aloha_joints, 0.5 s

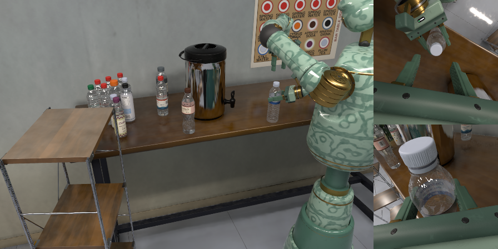R joints 30 46 -67 134 1 -67 -94, 419 -91 1186, 86 39 -32, 41 -91 0, 56. L joints 116 -8 -101 70 -94 105 -155, 403 -100 1347, -1 1 -100, 29 96 0, 55. Torso joints 553. Base. Camera -331 1273 1839, 63 -62 -47, -71 -70 -3
[2.028, -0.138, -1.756, 1.225, -1.644, 1.826, -2.706, 0.50, 0.521, 0.798, -1.177, 2.335, 0.010, -1.177, -1.646, 0.51, 0.553, 0.000, 0.000, 0.000]

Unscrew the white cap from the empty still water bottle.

[1.957, -0.125, -1.778, 1.282, -1.674, 1.747, -2.633, 0.45, 0.522, 0.799, -1.178, 2.331, 0.012, -1.177, -1.647, 0.50, 0.553, 0.000, 0.000, 0.000]
